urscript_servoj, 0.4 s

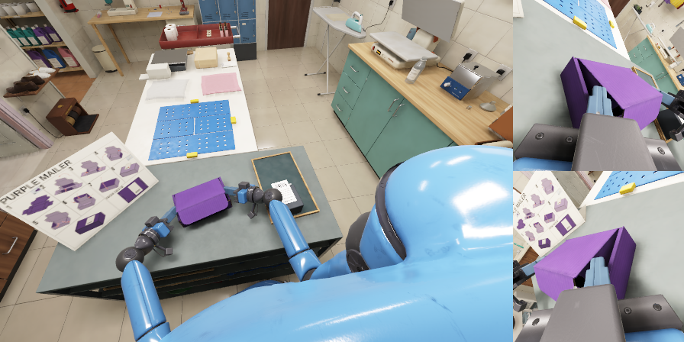R joints 3 -7 99 60 -50 -38, 542 -105 98, 70 63 -34, 45 -75 -48, 0. L joints 11 -7 98 64 -55 -42, 539 124 99, 71 -61 -34, -43 -77 48, 0. Torso joints 760. Base. Camera 86 -49 819, 55 -24 -80, -42 -91 -1
servoj([0.0593, -0.1143, 1.7210, 1.0554, -0.8747, -0.6646]) # right
rq_move(255) # right
servoj([0.1833, -0.1157, 1.7090, 1.1215, -0.9584, -0.7334]) # left
rq_move(255) # left
set_torso([0.760])
set_base([0.000, 0.000, 0.0000])

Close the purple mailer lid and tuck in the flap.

servoj([0.1507, -0.1032, 1.7078, 1.0931, -0.9658, -0.7250]) # right
servoj([0.2741, -0.0940, 1.6813, 1.1514, -1.0509, -0.7892]) # left
rq_move(254) # left
set_base([0.000, 0.000, -0.0002])
